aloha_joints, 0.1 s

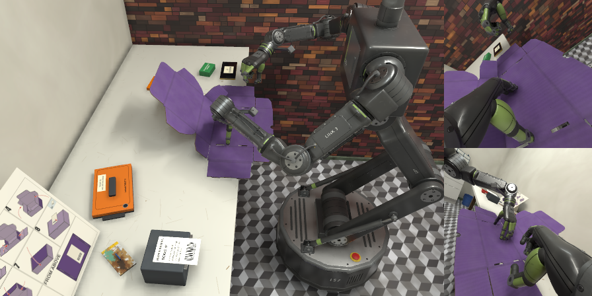R joints 13 60 -24 119 90 -38 -28, 425 -163 896, 21 42 -88, 54 70 46, 30, tips 16 16 107, 16 78 107, 6 44 74, -10 40 66, -22 39 59. L joints 44 19 -42 81 71 -80 -51, 493 42 815, 2 -3 -100, -3 100 -3, 96, tips 15 12 122, 21 -105 125, 4 -107 125, -13 -107 122, -28 -104 102. Torso joints 394. Base. Camera 379 1098 1711, 10 -73 -68, -99 -11 -2
[0.772, 0.337, -0.726, 1.422, 1.242, -1.394, -0.893, 1.00, 0.015, 0.012, 0.122, 0.021, -0.105, 0.125, 0.004, -0.107, 0.125, -0.013, -0.107, 0.122, -0.028, -0.104, 0.102, 0.234, 1.039, -0.425, 2.078, 1.567, -0.655, -0.491, 0.31, 0.016, 0.016, 0.107, 0.016, 0.078, 0.107, 0.006, 0.044, 0.074, -0.010, 0.040, 0.066, -0.022, 0.039, 0.059, 0.394, 0.000, 0.000, 0.000]

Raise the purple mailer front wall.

[0.767, 0.333, -0.742, 1.402, 1.229, -1.397, -0.901, 0.91, 0.014, 0.007, 0.123, 0.021, -0.106, 0.124, 0.005, -0.098, 0.127, -0.013, -0.107, 0.122, -0.028, -0.104, 0.102, 0.023, 1.109, -0.370, 2.260, 1.477, -0.467, -0.465, 0.31, 0.016, 0.016, 0.106, 0.017, 0.078, 0.108, 0.006, 0.043, 0.075, -0.010, 0.040, 0.066, -0.021, 0.039, 0.060, 0.394, 0.000, 0.000, 0.000]
